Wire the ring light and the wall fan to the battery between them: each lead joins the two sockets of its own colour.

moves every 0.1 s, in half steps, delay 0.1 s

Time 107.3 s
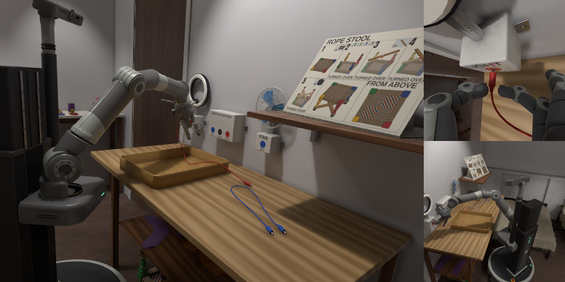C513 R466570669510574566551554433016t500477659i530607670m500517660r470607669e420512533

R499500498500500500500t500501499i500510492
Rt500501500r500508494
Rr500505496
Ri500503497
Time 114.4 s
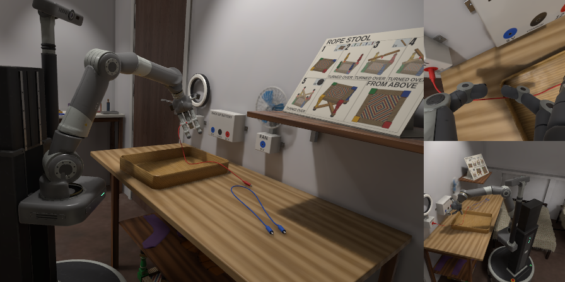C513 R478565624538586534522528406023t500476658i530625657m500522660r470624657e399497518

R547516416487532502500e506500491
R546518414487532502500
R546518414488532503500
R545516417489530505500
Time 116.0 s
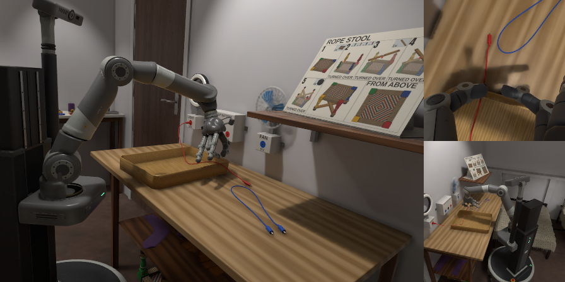C513 R518586546527593475440496420023t500476658i530625657m500522660r470624657e416503515

R542530419494524506500
R548528432494520506500
R553530453496518505500
R559530484498512504500e567554511
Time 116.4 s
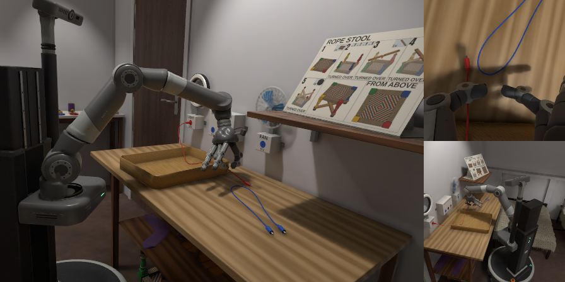C513 R527592531519593469429491430023t500476658i530625657m500522660r470624657e424508515

R564530513499506503500e570564518
R562528531498504501500e562566528
R554522538e552564531
R540514531
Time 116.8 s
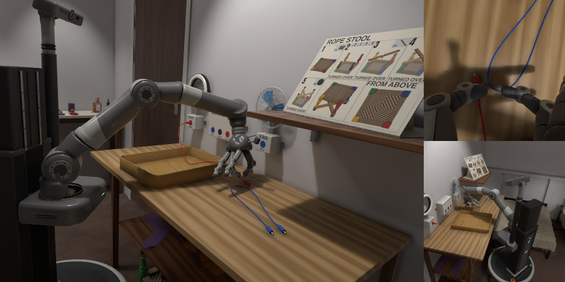C513 R540599532513593466424488436023t500476658i530625657m500522660r470624657e439522520

R525510519
R511504509
hold
hold
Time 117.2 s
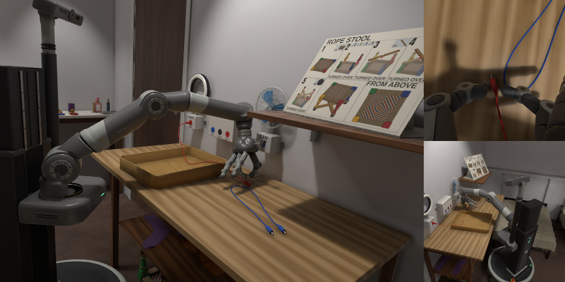C513 R546601536514593466424487436023t500476658i530625657m500522660r470624657e445530524

hold
hold
R499502498502492499500
R496506498500484500500
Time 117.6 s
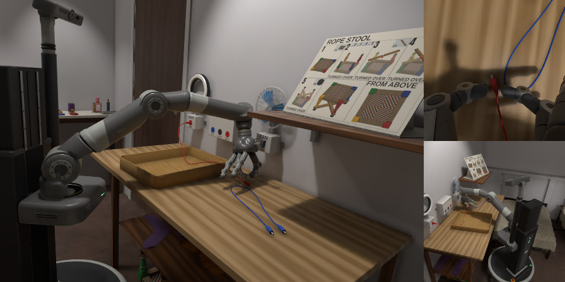C513 R546601537514593466424488436023t500476658i530625657m500522660r470624657e445530523

R491510497500476500500
R490514499501468502500
R491514497501470502500
R495516496500478500500
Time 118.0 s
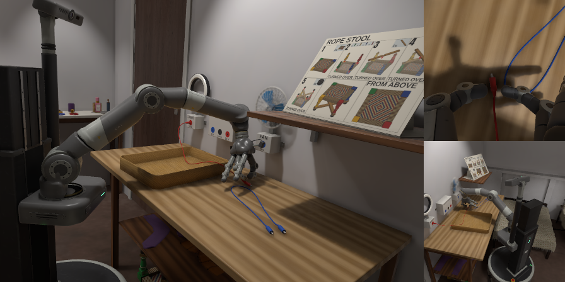C513 R545603536520593469437488423023t500476658i530625657m500522660r470624657e441524520

R497514499502488499500
R497510499
R499506498
R500504500
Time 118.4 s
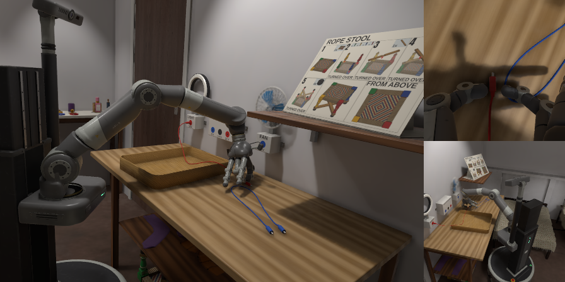C513 R544607536523593472446489417023t500476658i530625657m500522660r470624657e439521518

hold
hold
hold
Rt500504500m500495500
hold
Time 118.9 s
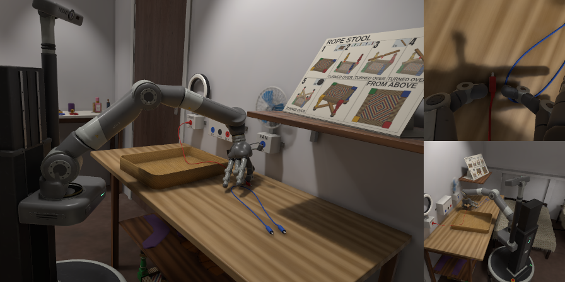C513 R544607536523593472445489417023t500476658i530625657m500522660r470624657e439521518

Rt500504500m500495500
Rt500504500m500495500
Rm500495500
Rt500503500m500495500
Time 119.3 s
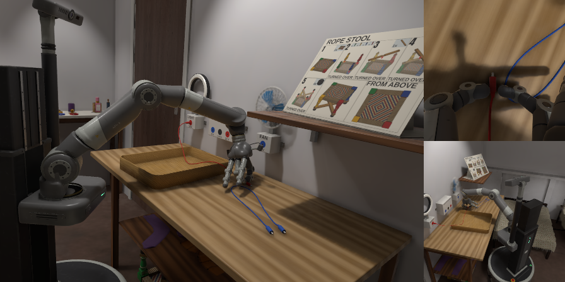C513 R544607536523593472445489417012t500480658i530625657m500516660r470624657e439521518

Rt500504500m500495500
Rt500504500m500495500
Rt500501500m500495500
Rt500500499i500499501m500497498r500499501
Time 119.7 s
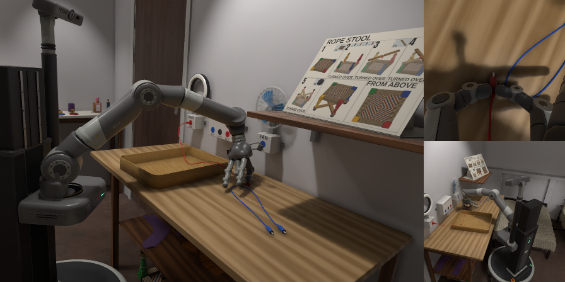C513 R544607536523593472445489417005t500483658i530625657m500512661r470624657e439521518

Rt500502498i500496503m500495496r500495505
Rt500505497i500492507m500493495r500493506
Rt500505497i500492506r500493506
Rt500506497i500492506m500492496r500492506
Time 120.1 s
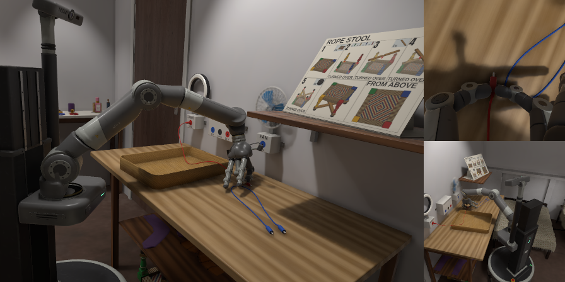C513 R544607536523593472445489417005t500482658i530620661m500511660r470620661e439521518

Rt500504498i500492506m500494497r500492506
Rt500503498i500492505m500496498r500492506
Ri500492505r500494504
Ri500496503r500498501
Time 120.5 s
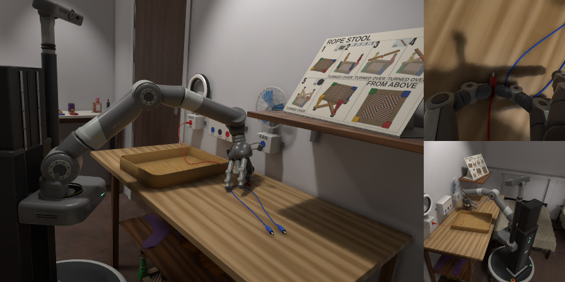C513 R544607536523593472445489417005t500483658i530610668m500511660r470611668e439521518

R500502500i500497502r500501499
R500504500i500499500r500500499
R498506501i500500499r500498501
R497508502
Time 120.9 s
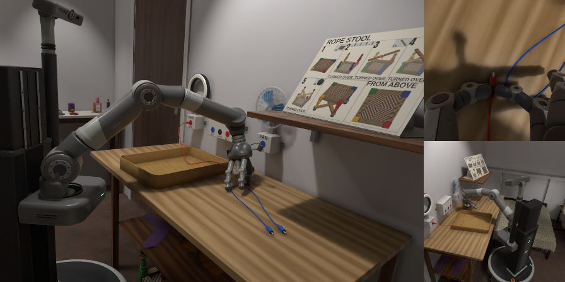C513 R544607536523593472445489417005t500483658i530606671m500511660r470609669e439521518

hold
Ri500500501
R500502500t500504498i500498502m500495497r500497502
Ri500495503m500494496r500494503
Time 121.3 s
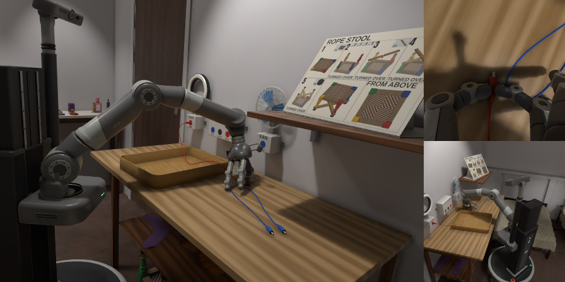C513 R544608536523593472445488417005t500483658i530608669m500511660r470608669e439521518

Ri500494503m500493496r500493504
Rt500509496i500497501m500486492r500495503
R500502500t500515492m500477485
Rt500519488i500498501m500471479r500494504
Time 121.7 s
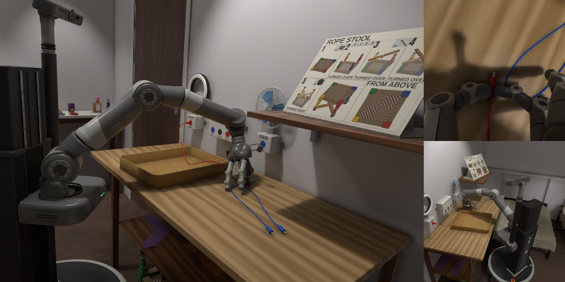C513 R543608536522593472446488417005t500483658i530602672m500511660r470607670e439521518

Ri500496502m500471478r500493504
R500500500t500520487i500494503m500470478
R500494500i500495503
R499484498i500496502r500493504
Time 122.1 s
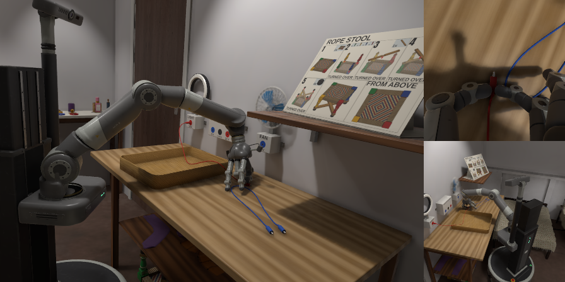C513 R543608536522593472445488417004t500483659i530598674m500511661r470605671e439521518

R495474496500500500500
R483466485t500517488i500497501m500474481r500494503
R466462474t500514491i500493503m500479486r500494503
R449460467500498500500t500511493m500484490
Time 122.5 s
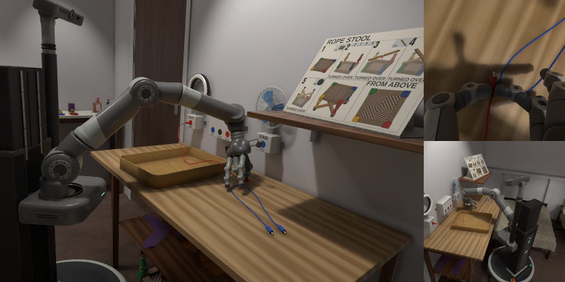C513 R541602534522593472446488417004t500483659i530594676m500511661r470597676e437518517

R437460467500494500500t500510494i500498501r500497501
R437462484498486501500t500511493i500502499m500483489r500499500
R440460511497476502500t500513492i500504498m500480487
R446460541497466502500t500515491m500477485
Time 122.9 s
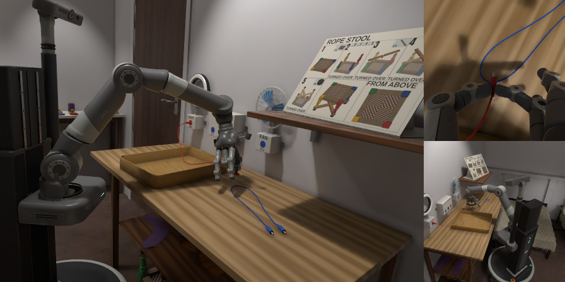C513 R528593529525593473452487413004t500483659i530591678m500511661r470593677e424507511

R450456565495456503500t500517489m500475482r500501499
R455456576495452503500t500519488m500472480
R455456580495450503500t500520486i500501500m500470477
R457456579496450501500
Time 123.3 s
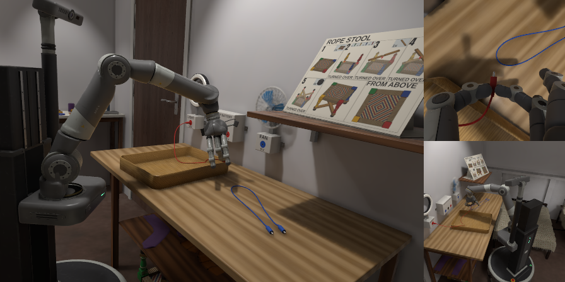C513 R517584543532593479484484403004t500483659i530594676m500511661r470594676e412500510

R455456580496450501500
R455456580496450501500
R457454579494450499500
R460456580496452498500
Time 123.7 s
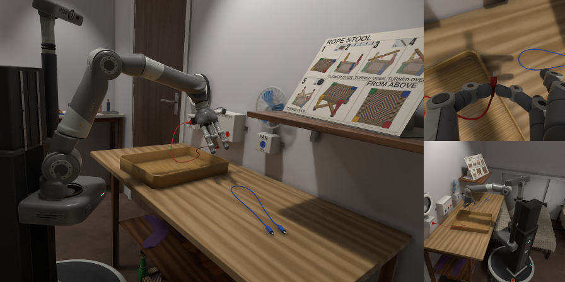C513 R507574561538592489522480405004t500483659i530595676m500511661r470594676e404496510

R461460579497452499500
R474468577497458499500
R494480574499466498500
R517498565499476498500e538516518
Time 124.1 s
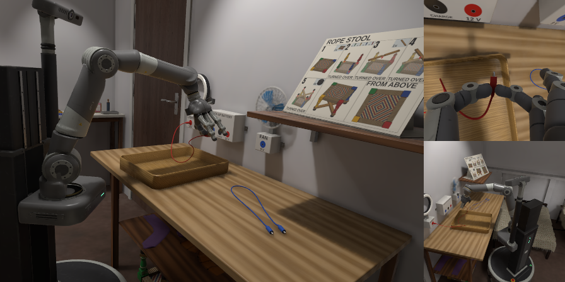C513 R500566579541591500552476418004t500483659i530595676m500511661r470594676e400495511

R533510553500488500500
R537514538500496500500
R529512526t500518487i500499500m500472479
R516506513m500473480r500499501
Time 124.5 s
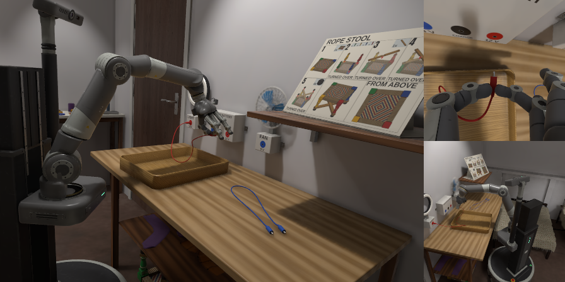C513 R507568590541591502559475423004t500483659i530595676m500511661r470594676e409500516

R508504504t500516489m500475483
Rt500513491i500497501m500480487r500496502
Rt500510493m500484490r500497501
Ri500499501r500499500
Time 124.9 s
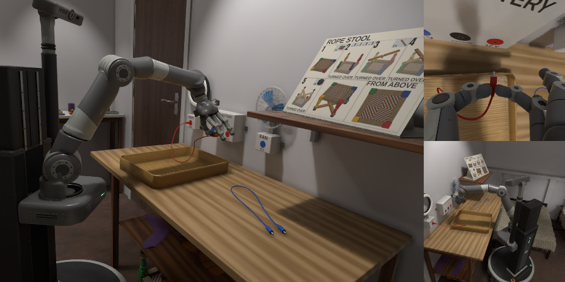C513 R508569591541591503559475423004t500483659i530592677m500511661r470592677e411501518

R501498502i500501500r500502499
R506498506
R514500510502498499500
R521500517i500502499
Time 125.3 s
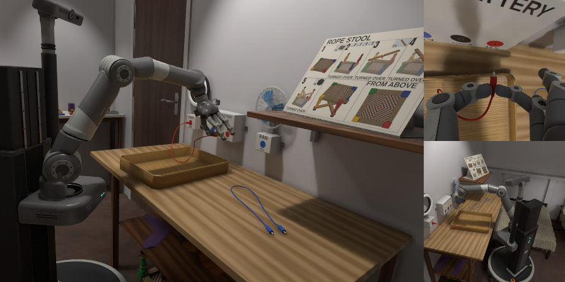C513 R509568592542591503559476423004t500483659i530592677m500511661r470593677e412502518

R526498521
R527498523
R525498519
R521498517
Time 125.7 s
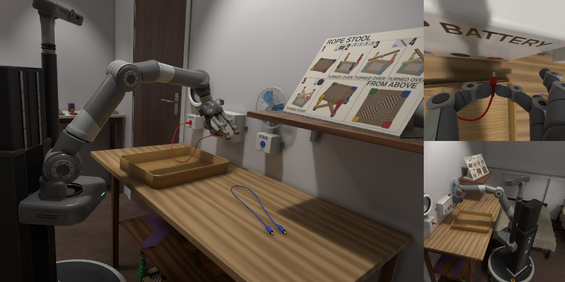C513 R515568596542591504560476423004t500483659i530594676m500511661r470593677e417505522

R519500514
R514500510
R509500506
R508498504
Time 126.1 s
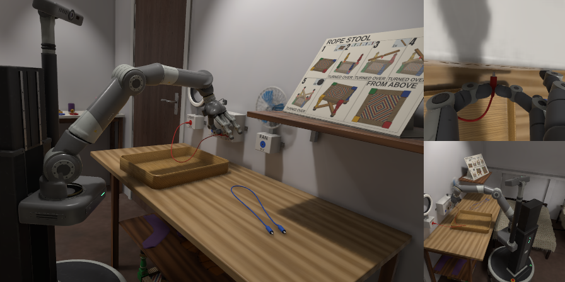C513 R518568599542591504560476423004t500483659i530594676m500511661r470593677e421509525

R508500504
R505500504
R504500502t500511493m500483489r500501499
R504500502t500513492m500480487
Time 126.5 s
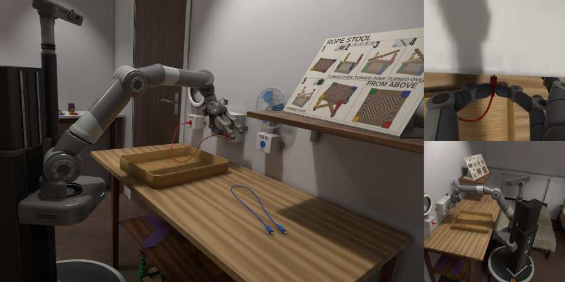C513 R519568600542591504560476423004t500483659i530594676m500511661r470593676e422510526

R504500502t500515491m500477485
R505500504t500517489m500475482r500501500
Rt500518488m500472480
R505500504503500501500t500520486m500470477
R507500503508500504500
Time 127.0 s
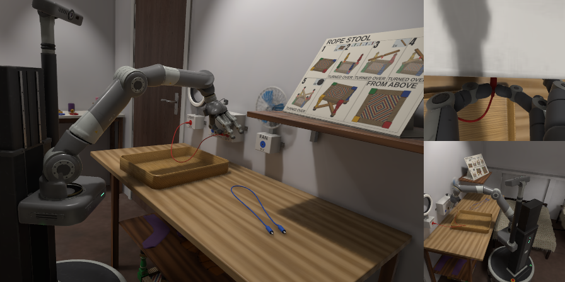C513 R520568600542591504560476423004t500483659i530594676m500511661r470595676e422510527

R509500503514500510500
R509500503520500516500
R508500502525498519500
R508500502524498518500
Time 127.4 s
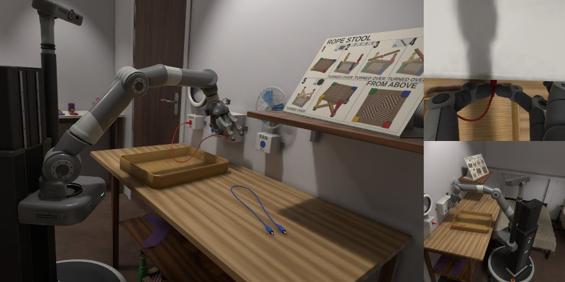C513 R520568600535593512561487421004t500483659i530594676m500511661r470595676e425511524

R508500502519500514500
R508500504513500508500
hold
hold
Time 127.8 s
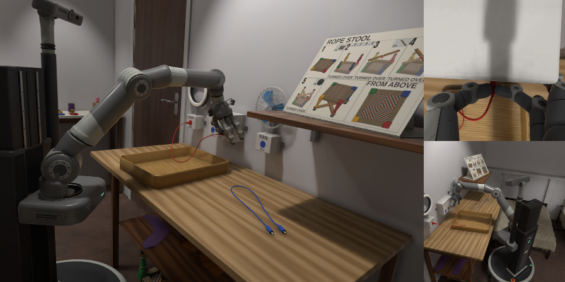C513 R520568600524594525561505421004t500483659i530594676m500511661r470595676e429512519

R507502503512500507500
R508502502522500514500
R507502500525500519500
R507502500525500519500
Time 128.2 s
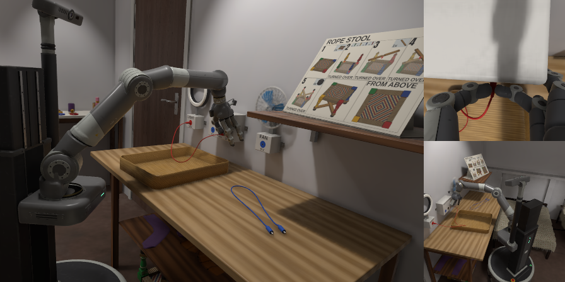C513 R520568600519593533561515422004t500483659i530594676m500511661r470595676e430513516

R507502500527500518500
R507502500523500516500t500521485m500471480
R507502500514500510500
hold
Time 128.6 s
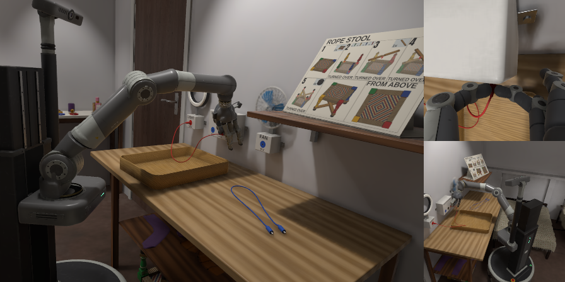C513 R520568600507587548557536427004t500483660i530594676m500510660r470595676e435515510

hold
R507502503513500508500
R508502502523500516500
R510502501525500519500
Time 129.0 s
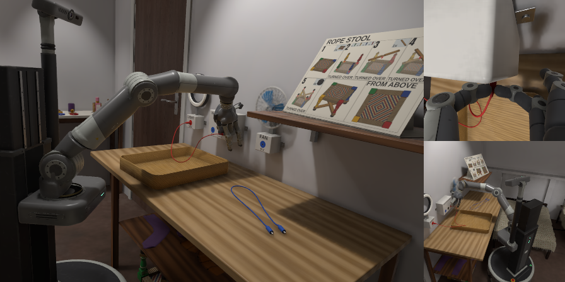C513 R520568600503585553556543429004t500483660i530594676m500510660r470595676e437516508

R508502502524500518500
R510504501524502518500e531528467
R508502502524502518500
R508502502517500511500t500522483m500472481
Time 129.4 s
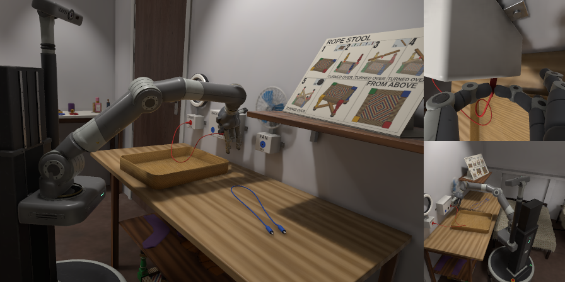C513 R521568600492574567548562438004t500483660i530594676m500510660r470595676e443521501

hold
Rm500474483
hold
Rt500523481m500477487
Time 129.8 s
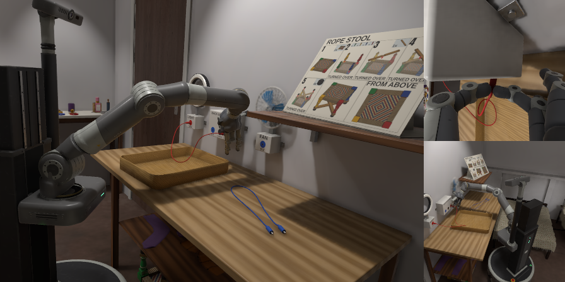C513 R521569600488568572546568443002t500482661i530594676m500507657r470595676e445523499

hold
R504500502490502492500
R503498505477502484500
R503498505471502478500m500478488
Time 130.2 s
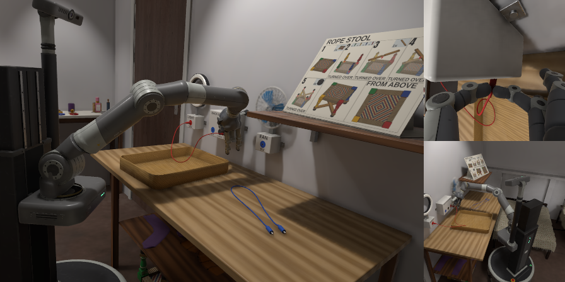C513 R521568600491572569548564440002t500482661i530594676m500507657r470595676e444522500

R503498505470500477500
R504500507470500477500
R504500507470502477500
R505500504479502483500t500523480m500479490
